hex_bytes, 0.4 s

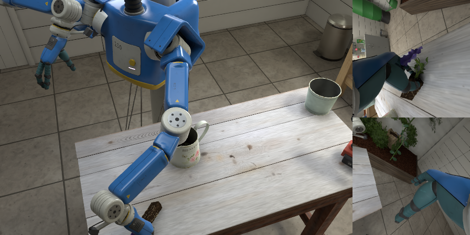R -397 692 874, 0 100 0, -60 0 -80, 96, tips 15 -12 123, 21 106 124, 4 106 125. L -111 1011 495, 1 85 52, -84 -28 47, 15, tips 15 -26 124, 15 -68 125, 7 -44 65. Base. Camera 1031, 0 71 70, 100 0 0

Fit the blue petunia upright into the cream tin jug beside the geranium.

8008008008008008000008008008008008008008008008007F981B7F27EB82D85BFFF8037C37F680483F7F58007F37EF800800800
